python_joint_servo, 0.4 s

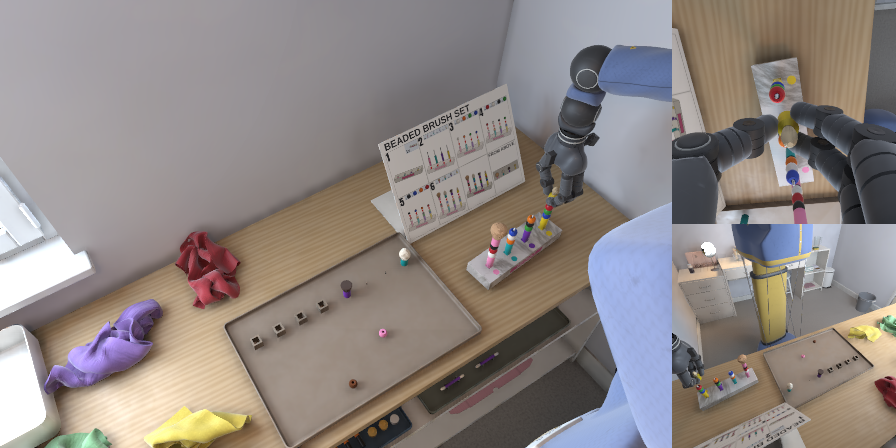R joints 89 87 -107 102 -74 -4 -58, 528 -722 196, -3 0 -100, -96 29 2, 8, tips 0 -16 176, 15 15 178, -15 14 178. Torso joints 877. Base. Camera 133 215 1258, 50 -36 -79, -64 -77 -6
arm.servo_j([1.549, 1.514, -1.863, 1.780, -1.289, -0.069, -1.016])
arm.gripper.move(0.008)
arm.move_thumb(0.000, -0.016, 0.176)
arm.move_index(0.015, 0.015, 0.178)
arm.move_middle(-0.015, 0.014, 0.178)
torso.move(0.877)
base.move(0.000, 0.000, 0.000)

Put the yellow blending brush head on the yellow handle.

arm.servo_j([1.538, 1.502, -1.861, 1.733, -1.280, -0.070, -1.148])
arm.gripper.move(0.000)
arm.move_thumb(0.000, -0.008, 0.174)
arm.move_index(0.015, 0.008, 0.175)
arm.move_middle(-0.015, 0.009, 0.176)
